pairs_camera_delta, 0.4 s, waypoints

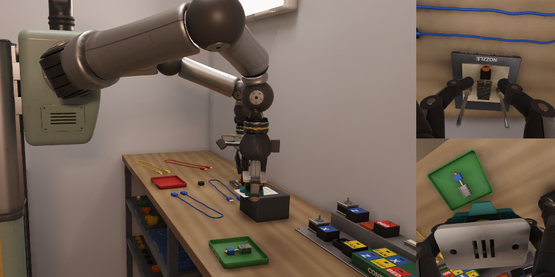R 113 130 979, -2 98 18, 8 -18 98, 72, tips 0 -48 145, 23 79 145, 0 42 147, -23 78 145. L 129 125 1492, -2 99 16, -27 -16 95, 33, tips 0 26 145, 23 -102 129, 0 -25 146, -23 -103 129. Base. Camera 431, 2 -99 -16

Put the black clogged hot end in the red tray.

R: position x=+0 y=+0 z=+0 grip=-15 thumb thumb_x=+0 thumb_y=+11 thumb_z=-1 index index_x=+0 index_y=+0 index_z=+0 middle middle_x=+0 middle_y=-19 middle_z=-3 ring ring_x=+0 ring_y=+1 ring_z=+0 | L: position x=+0 y=+25 z=+4 rotation rx=+0.1 ry=-0.2 rz=-0.1 grip=-14 thumb thumb_x=+0 thumb_y=-8 thumb_z=+0 index index_x=+0 index_y=-1 index_z=+0 middle middle_x=+0 middle_y=+8 middle_z=+0 ring ring_x=+0 ring_y=+0 ring_z=+1 | base forward=+0 left=+0 turn_left=+0.0
